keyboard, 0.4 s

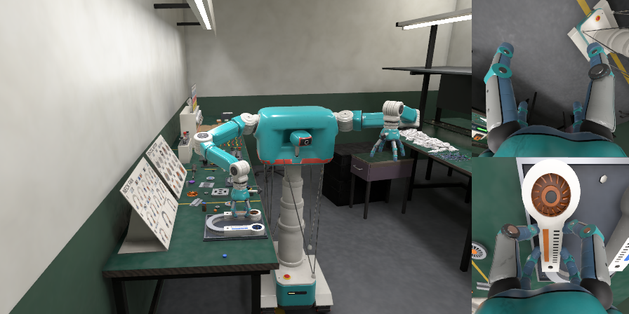R 6 679 1324, 0 100 -1, -68 0 -74, 44, tips 0 -28 122, 30 0 122, 0 29 122, -29 0 122. L 697 445 1427, 0 100 0, -100 0 -2, 126, tips 0 73 123, 73 0 123, 0 -73 123, -73 0 123. Base. Camera 1516, -1 30 96, 100 2 0

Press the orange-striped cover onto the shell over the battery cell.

R> z5 thumb 0 -26 11 index 35 0 17 middle 0 36 17 ring -36 0 18
